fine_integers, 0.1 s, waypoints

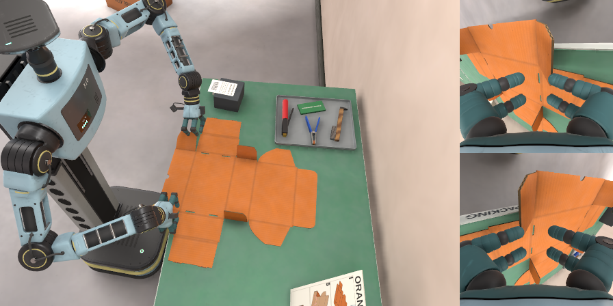R 394 -153 64, 14 54 -83, -11 84 53, 29, tips 19 -23 107, 19 23 109, -19 23 109, -19 -23 109. L 390 180 64, 14 -54 -83, 10 84 -53, 29, tips 18 22 107, 19 -23 109, -19 -23 109, -19 23 109. Base. Camera 688 -662 1220, -10 56 -82, 98 18 0
39379,-15332,6405,-983,28531,8410,2928,1864,-2279,10747,1857,2269,10913,-1857,2271,10913,-1857,-2273,10914,38998,18040,6360,782,28591,-8360,2903,1848,2243,10743,1857,-2280,10896,-1857,-2279,10896,-1857,2341,10943,0,0,0

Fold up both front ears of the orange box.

39324,-10133,8240,-1004,27987,10132,2549,1817,-1924,10877,1857,2172,10850,-1857,2172,10850,-1857,-2173,10850,39061,12849,8219,830,27989,-10142,2648,1853,1896,10816,1857,-2324,10927,-1857,-2325,10926,-1857,2363,10953,-21,-42,-4
